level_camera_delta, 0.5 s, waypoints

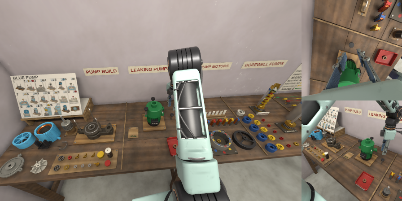R 155 623 642, 0 100 -1, 61 -1 -79, 41. Base. Camera 779, 0 66 75, 100 0 0

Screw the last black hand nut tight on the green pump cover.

R513564505501415501500 B500500500
